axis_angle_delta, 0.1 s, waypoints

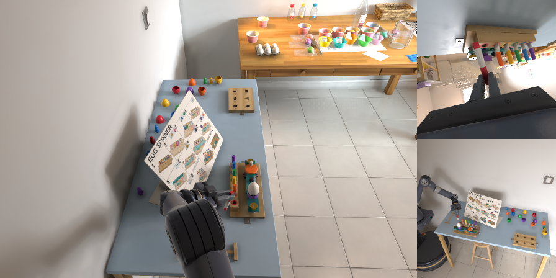R 580 47 130, 46 -77 -45, 86 52 -2, 12. Base. Camera 16 47 957, 71 7 -70, 6 -100 -5

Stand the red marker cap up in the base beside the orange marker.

position: 1.5 -0.9 0.1; rotation: -0.85 -0.53 -0.02 12.3; gripper: 0.0
base: 0.0 0.0 0.0
